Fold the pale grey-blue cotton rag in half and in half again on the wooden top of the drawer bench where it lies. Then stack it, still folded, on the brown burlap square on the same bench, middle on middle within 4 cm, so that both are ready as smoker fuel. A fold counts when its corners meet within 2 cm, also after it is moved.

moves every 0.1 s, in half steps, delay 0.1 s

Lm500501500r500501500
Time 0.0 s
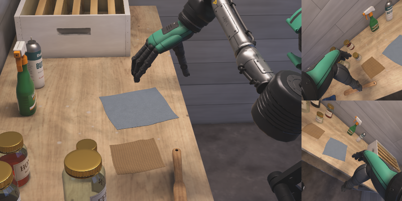C531 R547634585500600500400500491096t515488623i521606624m504606625r487607622l472604602e647614611 L508630494500600499600500508096t515512623i521394624m504394625r487393622l472396602e559604417

R491506499500498500500t500506501i500494501m500494500r500494500l500496502 L500506507t500494501i500506501m500506500r500506500l500504502
R478514498500494500500t500511501i500489501m500488500r500488500l500491504 L499516518t500489501i500511501m500512500r500512500l500509504
R462526498500490500500t500511501i500488501m500488500r500488500 L495528532t500488501i500512501m500512500r500512500
R448534497500488500500t500512500i500488500m500488500r500488500 L493536543t500487500i500512500m500512500r500512500
R438540495500484500500t500512500i500489500m500488500r500488500l501494503 L492542551500502500500t500488500i500511500m500512500r500512500l501506503
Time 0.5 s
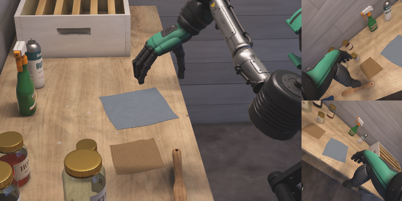C531 R540638584500600500401500485076t515501624i521591626m504593625r488593622l472596606e641614614 L507635499500600499600500508075t515498624i521409626m504408625r488408622l472404606e557606421

R433542495500482500500t500512500i500489500m500488500r500488500l501490503 L493546554t500488500i500511500m500512500r500512500l501510503
R431544494500482500500t500512500i500489500m500488500r500488500l500485502 L491548558t500488500i500511500m500512500r500512500l501515502
R429544494502482501500t500511500i500489500m500488500r500488500l500486501 L493546559t500489500i500511500m500512500r500512500l500514501
R429544494502482501500t500510500i500490500m500489500r500493500l500488500 L493548559t500490500i500510500m500510500r500507500l500512500
R429544494500482500500t500507500i500494500m500495500r500495500l500495500 L493548559503502499500t500497500i500506500m500505500r500505500l500505500e495516551
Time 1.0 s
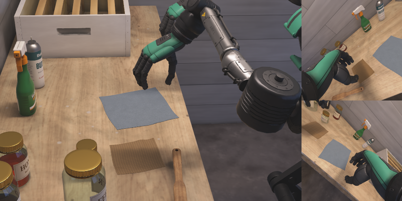C531 R522649583501600500405501469040t515519624i521574626m504573625r488574622l473577609e623617618 L505647514500600499600500507039t515481624i521426626m504427625r488426622l473423609e554611434

R430544496500482500500t500502500i500497500m500497500r500497500l500496500 L494548557t500498500i500503500m500503500r500503500l500504500e498514550
R430544496499482502500t500499500i500498500 L494548557i500502500m500501500
R431544494501482503500t500504499i500496499m500497499 L494548557t500493499i500505499m500503499
R431546494502482501500t500502500i500499500m500499500 L494548557500502500500t500498500i500501500m500501500
R431546494502484501500i500501500 L492550556t500499500i500499500
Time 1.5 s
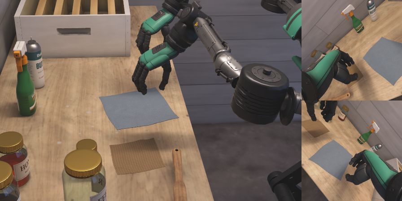C531 R504660582501600500411501454030t515524624i521568625m504569625r488571622l472573609e604625618 L503660529501600499600499506029t515475624i521432625m504431625r488429622l473427609e554616448

R431548494500484500500m500501500 L490552555m500499500
R438548495500484500500 L493550550m500499500
R448544497501484503500 L496546542502502501500
R462538498501488503500 L497540528
R476532497502490501500 L499534518
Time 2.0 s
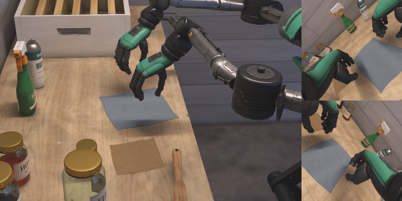C531 R489672581501600500418501443032t515523624i521570625m504570625r488571622l472573609e589633613 L502672540501600500600499505032t515477624i521430625m504430625r488429622l473427609e557623460

R488522497 L499520509
L501508503
R500500500499500502500
hold
hold
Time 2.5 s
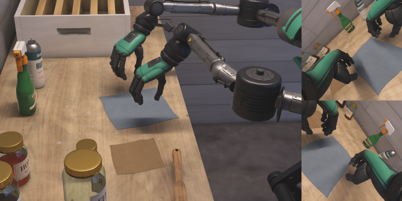C531 R488675580500600500420501440032t515523624i521570625m504570625r488571622l472573609e587634612 L502675541500600500600500504032t515477624i521430625m504430625r488429622l473427609e558624462

hold
L500500500
R503504499 L500506500
R503524499 L497528501
R501544498500498500500 L496554502
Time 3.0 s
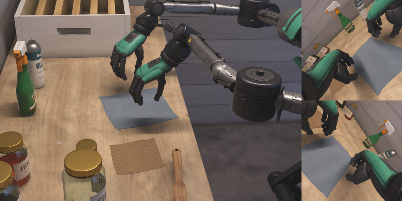C531 R488677580500600500420500440032t515523624i521570625m504570625r488571622l472573609e588635612 L501677541500600500600500504032t515477624i521430625m504430625r488429622l473427609e558625462

R501558498 L496570502500498500500
R501560498 L496570502
R503550499 L496558500
R503536499500498500500 L499542502500500500500
R501518498 L500524500
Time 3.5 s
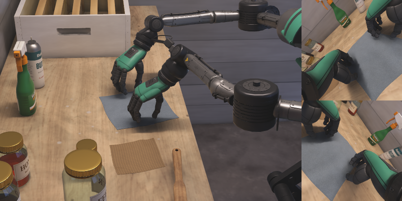C531 R488690580500600500420500439032t515523624i521570625m504570625r488571622l472573609e588638612 L500693542500600500600500505032t515477624i521430625m504430625r488429622l473427609e559633464

R501512498 L502510501
R500506500 L501508498
R500508500
L500506500
hold
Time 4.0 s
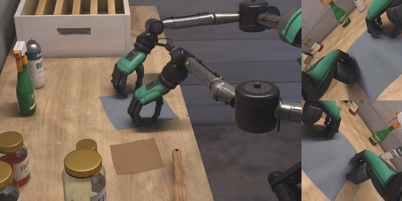C531 R488691580500600500421500439032t515523624i521570625m504570625r488571622l472573609e588638612 L501693542500600500600500505031t515476624i521430625m504430625r488429622l473427609e559634464

hold
R500508500501500498500t500504500i500497500m500498501r500496500l500497500 Lt500497500i500503500m500503500r500503500l500503500
Rt500505500i500495500m500496500r500495500l500495500 Lt500495500i500505500m500504500r500505500l500505500
Rt500505500m500495500r500495500l500495500 L500504500499500497500m500504500r500505500l500505500
R500508500501500498500t500505500i500495500m500495500r500495500l500495500 L499504502t500496500i500505500m500504500r500505500l500505500
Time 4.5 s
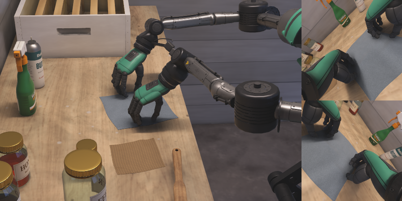C531 R488691580500600500421500439026t515526625i521567625m504567625r488567622l472569609e587638612 L501693542500600500600500505025t515473624i521433625m504433625r488433622l473431609e559634464

Rt500505500i500495500m500496500r500495500l500495500 Lt500496500i500505500m500504500r500505500l500505500
R501506498t500505500i500495500m500495500r500495500l500495500 Lt500496500i500505500m500504500r500505500l500505500
Rt500505500i500495500m500495500r500495500l500495500 L501506503t500496500i500505500m500504500r500505500l500505500
Rt501506500i500495500m500495500r500495500l500494500 Lt500496500i500505500m500504500r500505500l500505500
R502508501t501506500i500495500m500495500r500494500l500494500 L501504503t500496500i500505500m500504500r500505500l500505500
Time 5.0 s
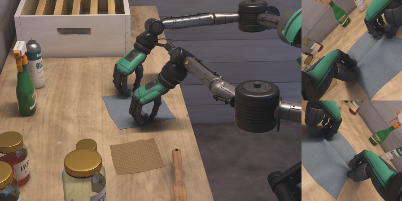C531 R488691579500600501421501439012t514532625i521560626m504559625r488559622l472561609e587638612 L500693542500600500600500505013t515467624i521439626m504439625r488441622l472439609e559634465

Rt501506500i500494500m500495500r500494500l500494500 Lt500496500i500506500m500504500r500505500l500506500
R501506498t500506500i500494500m500495500r500494500l500494500 L501506503t500496500i500506500m500504500r500505500l500506500
Rt500507500i500494500m500495500r500494500l500494500 Lt500495500i500506500m500504500r500505500l500506500
Rt501507499i500494499m500495500r500494500l500494500 L499506502t500495500i500506499m500504500r500506500l500506500
R500508500t501508499i500493498m500495500 Lt500495500i500506499m500504500r500506500
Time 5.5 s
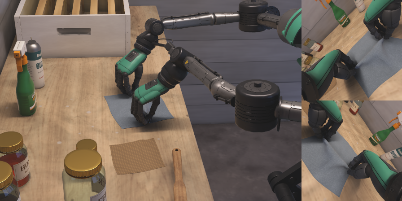C531 R489691579501600501421501439000t514538626i521553626m504553626r487550622l472551610e588638612 L500693543500600500600500505000t515462625i521447626m504445625r487449622l472448610e560634466

Rt501503499m500494499 Lt500494500i500506499m500505500
Rt501510496m500497498 L500504500t500497500m500505500
Rt502521492i499490496m501495497 Lt500498499i500502499m500505500
R501506503t504530488i498485494m501493496 Lt500494498i499505498m500501499
Rt504531487 L502506501t501483495i499510497m500503498
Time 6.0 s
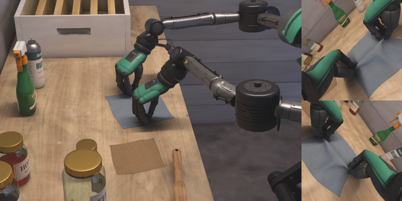C531 R489691579501600501421501439000t515539625i521552626m504552626r488547622l472549610e588638612 L500693543500600500600500505000t515463626i521449626m504450626r488453622l472451609e560634466

Ri498484493m500492496 Lt502473490i498514495m500505497
Lt503469486i498517493m501507496
R499506502 Lm501507496e501510498
hold
hold
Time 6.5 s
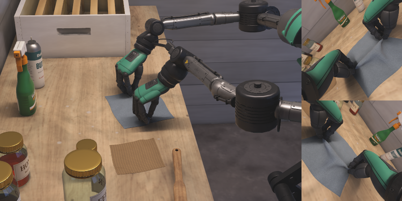C531 R489691579500600501421501439000t514540625i520552626m503552626r488547622l472549610e588638612 L501693543501600500600499505000t514461625i520448626m504449625r488453622l472451609e560635466

hold
hold
hold
hold
hold
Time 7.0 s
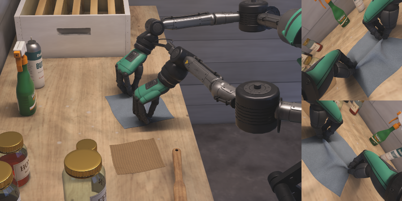C531 R489691579500600501421501439000t514540625i520552626m503552626r488547622l472549610e588638612 L501693543501600500600499505000t514460625i521448626m504449625r488453622l472451609e560635466

hold
hold
hold
hold
R498490503 L497488498e498504496
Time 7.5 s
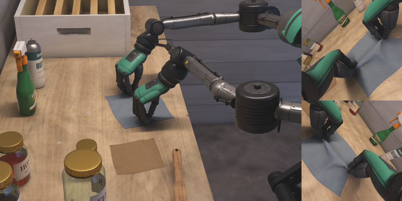C531 R489691579500600501421501439000t514540625i520552626m503552626r488547622l472549610e588638612 L501693543501600500600499505000t514460625i521448626m504449625r488453622l472451609e560635466

R498472503498502499500 L498470496e495502492
R496448502 L497448493
R497432501498500503500 L498432492501500503500
R496422495496500514500 L497424486496500514500
R492422490492500525500 L495424481489500526500
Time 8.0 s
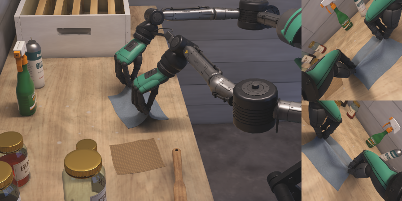C531 R488678578497600499420497440000t514540625i520552626m503552626r488547622l472549610e588635613 L499680542497600499600503505000t514460625i521448626m504449625r488453622l472451609e558631463

R488430486487500537500 L493432477486498536500
R487444483485500545500 L489446475484498542500
R488462481484500546500 L489466475482500545500e495490485
R490478485483500544500 L489480475483500544500e496510488
R492492493490502529500 L495494485488500528500e499516495
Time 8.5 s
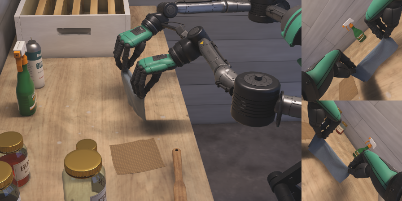C531 R484665572463592486428462442000t514540625i520553626m503552626r488547622l472549610e598630616 L496667536463592487592538503000t514460625i521448626m504449625r488453622l472451609e556627459

hold
L499502497
hold
hold
hold
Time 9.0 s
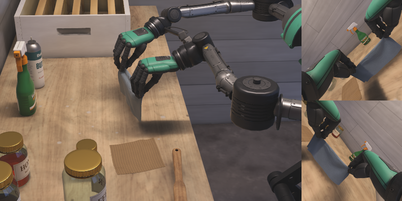C531 R483665572458590484430457443000t514541625i520553626m503552626r488547622l472549610e600630617 L495667535458589484590543502000t514460625i521448626m504449625r488453622l472451609e556628459

hold
hold
hold
hold
hold
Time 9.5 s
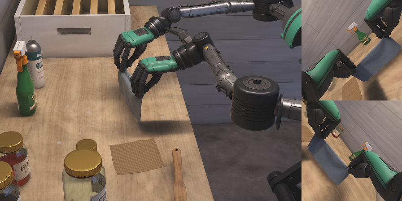C531 R483665572458590484430457443000t514541625i520553626m503552626r488547622l472549610e600630617 L495667535458589484590543502000t514460625i521448626m504449625r488453622l472451609e556628459

hold
hold
hold
hold
hold
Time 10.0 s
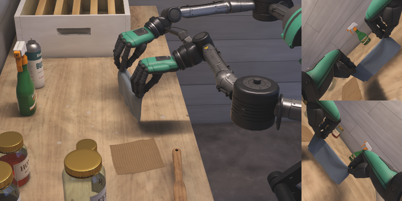C531 R483665572458590484430457443000t514541625i520553626m503552626r488547622l472549610e600630617 L495667535458589484590543502000t514460625i521448626m504449625r488453622l472451609e556628459

hold
hold
hold
hold
hold
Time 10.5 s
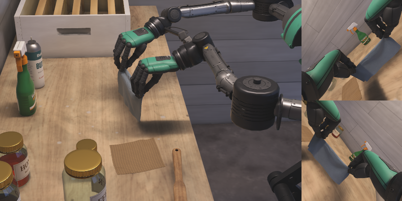C531 R483665572458590484430457443000t514541625i520553626m503552626r488547622l472549610e600630617 L495667535458589484590543502000t514460625i521448626m504449625r488453622l472451609e556628459

hold
R506504506496498514500 L505510499495500513500e501514503
R514512508491498527500 L512518500490500524500e503530507
R523526516493500524500 L523530504491500523500e506542513
R529534522497502512500 L532536510496498511500e510546511
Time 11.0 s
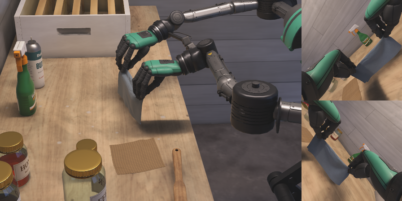C531 R485667572448583480436446445000t514541625i520553626m503552626r488547622l472549610e604627618 L497669535448583481585553499000t514460625i521448626m504449625r488453622l472451609e557633460

R539540524502502501500 L541544513499498502500e513556513
R546546525503502495500 L547548514501500494500e515566509
R552544526505502487500 L554548516504500486500e518564509
R556544527509500482500e531482502 L555546517507500481500
R556542527510500476500 L555544517508500475500
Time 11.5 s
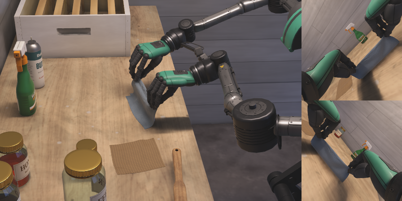C531 R497679577453587482433452444000t515541625i520553626m503552626r488547622l472549610e612621619 L509681540453587483588548501000t515460625i521448626m504449625r488453622l472451609e561646463

R552538526511500474500 L552542518509500473500
R547536523512502472500 L549538515509498473500
R540528522510502476500 L543532514508498475500e509512505
R534522518509500482500 L536524510505500480500e503506502
R523514516505500487500 L526518507504500486500e503506502
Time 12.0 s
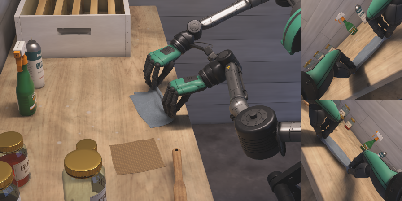C531 R509687582472595489425471441000t515541625i520553626m503552626r488547622l472549610e615615618 L521689544472595490596529504000t515460625i521448626m504449625r488453622l472451609e563651464

R514508511t503519491i500489495m501497497r499505500l499505500 L517512503502500492500t503480492i499511496m500501498r499495500l499496500
R507500509t501500497i501504499m501509499r500510500l499512501 L509504501t501499498i500496500m500490500r499485501l499489501
R503498507503500499500t500484500i500514500m501513500r499519501l499518501 L504500500t500515499i500489499m500486500r500481501l500479500
R501496505t499480500i499516499m500513499r500519500l501518500 L504498500t500518499i500482499m500487500r500481500
Rt499482501i499514499m500512500l501511499 Lt500517500i500483498m500488500r501490499l501491499
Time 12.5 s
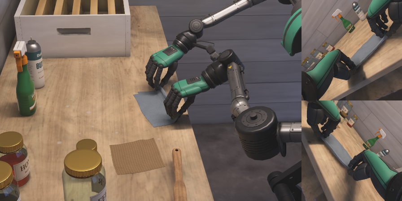C531 R511688583475597491424475440020t515530624i521565626m504564625r487565622l471567610e615614618 L524690545475596490597525505017t515470624i521439626m504436625r487434623l472432610e564652465

R502496501t500493500i500505499m500507500r501506499l501506499 L504496500501500498500t500507500i500490499m500493500r501495499l501495499
R504490500 L504490500
R506480501 L506480501t500499500r500499500
R504474500500494500500 L504460493500502500500e488480493
R503470499501488498500 L503442479498506499500e473456475
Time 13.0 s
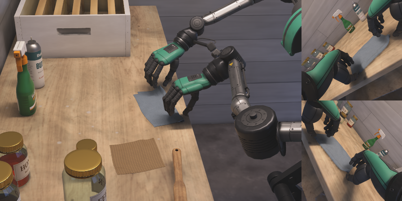C531 R512685584475597491425475439033t515523624i521570625m504571625r488571622l472572609e617612618 L525686545476597491597525504032t515477624i521429625m504429625r488429622l473427609e563650464

R499464495505476496500 L499428451499510497500e457428439
R496456491508464495500 L498420422500512496500e451406407
R493452480509454493500 L499422392500516493500e456392375
R491452469510444492500 L501428374499520490500e474410354
R489462456511438493500 L500434365499522490500e495444341
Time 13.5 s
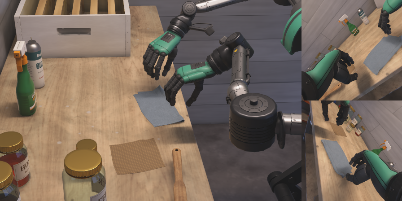C531 R512674580483598490449483416033t515523624i521570625m504571625r488571622l472572609e611618618 L524668524479598494598521492032t515477624i521429625m504429625r488429622l473427609e553628439

R487478448512434491500 L499442362500524488500e514474336
R487494441513430489500 L500450360500526488500e534490334
R485502440513426489500e382588455 L499452357500526488500
R487506443513430489500 L498452356499526490500e572508349
R490508450512436491500 L499456355498528487500
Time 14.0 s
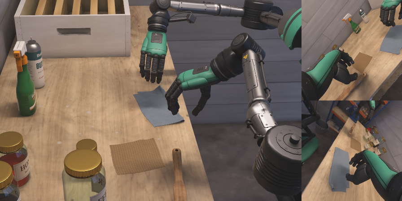C531 R509672567495600495506495400033t515523624i521570625m504571625r488571622l472572609e586639611 L524654489487599498595512471032t515477624i521429625m504429625r488429622l473427609e563625398

R494508459511448493500 L500460356498530487500
R497508470509460493500 L499462357500530488500
R498504485505478496500 L498464371500528488500
L499468385499526490500
L500476411498520492500
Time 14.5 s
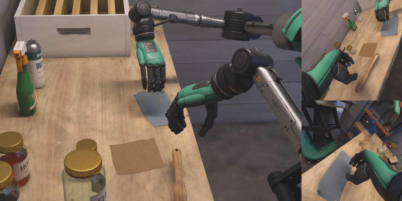C531 R508673561500600500535500406033t515523624i521570625m504571625r488571622l472572609e573643602 L524645455497600500586503448032t515477624i521429625m504429625r488429622l473427609e587627373

R502500501500500500500 L500482434500514493500
L499490462500508496500
hold
hold
hold
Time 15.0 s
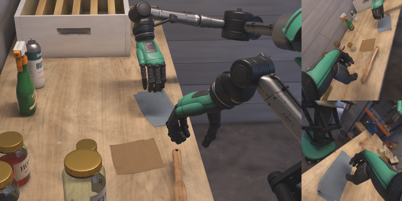C531 R508673561500600500535500406033t515523624i521570625m504571625r488571622l472572609e573643602 L524643446500600500582500443032t515477624i521429625m504429625r488429622l473427609e593627370

R498500508500514500500r500498500l500498500
R496500514500530500500t501507499i500498500m500499500
R495500520502546501500t500502500i500499500m500498500
R495500525502558501500t500505499i500499500m500499500r500499500
R494500529500566500500t501512497i500494499m500496499
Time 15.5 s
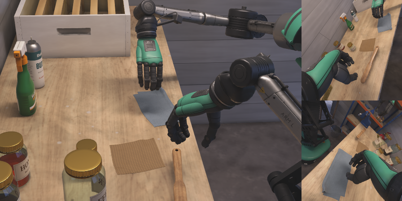C531 R507674565500600501506501400028t515527624i521569625m504569625r488569621l472571609e580642607 L524643446500600500582500443032t515477624i521429625m504429625r488429622l473427609e593627370

R495500532501572498500t500501500i500500501m500499500
R492502533501574498500t500506499i500496499m500498499
R492504533502572501500t499492502i500502501m500501501
R492506533502572501500i500501500
R493504531500574500500
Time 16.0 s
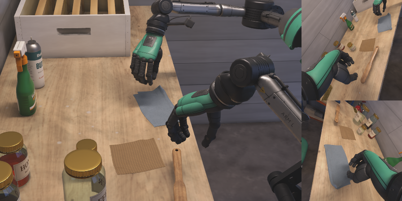C531 R505675573502600501445502416025t515528624i521567625m504568625r488569621l472571609e595634615 L524643446500600500582500443032t515477624i521429625m504429625r488429622l473427609e593627370

R494506529501574498500
R494510529501572498500
R492512528503572499500
R493514526502574501500
R493516524502574501500
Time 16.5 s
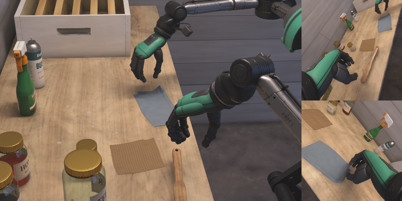C531 R503677580504600501406504467027t515526624i521568625m504568626r488569621l472571609e603627618 L524643446500600500582500443032t515477624i521429625m504429625r488429622l473427609e593627370

R495520520500572500500
R495522516501566498500
R498522511501558498500
R499518506500548500500
R501514503500536500500
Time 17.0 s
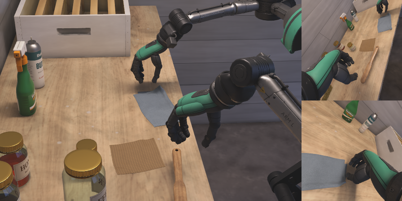C531 R502683584504600499402504521027t515526624i521568625m504568626r488569621l472571609e601630617 L524643446500600500582500443032t515477624i521429625m504429625r488429622l473427609e593627370

hold
R500502500501506498500
hold
hold
R500500500
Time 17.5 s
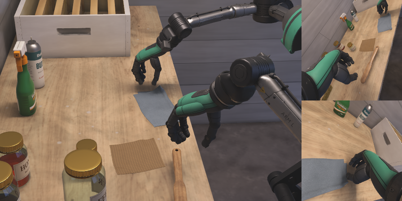C531 R502684584505600499404505529027t515526624i521568625m504568626r488569621l472571609e600631617 L524643446500600500582500443032t515477624i521429625m504429625r488429622l473427609e593627370

R501510498
R502520497
R502526497
R501528498
R501524498
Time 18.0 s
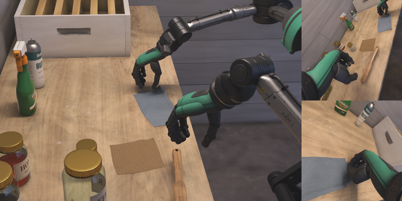C531 R502688583505600499404505529027t515526624i521568625m504568626r488569621l472571609e599633616 L524643446500600500582500443032t515477624i521429625m504429625r488429622l473427609e593627370

R501518498
R500512500
R500508500
R502506501
R503508499
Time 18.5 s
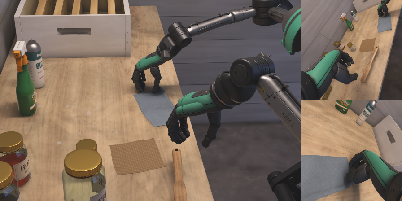C531 R502691583504600499404504529027t515526624i521567625m504568625r488569621l472571609e599633616 L524643446500600500582500443032t515477624i521429625m504429625r488429622l473427609e593627370

hold
hold
R502506501i500501501
Ri500502501
hold
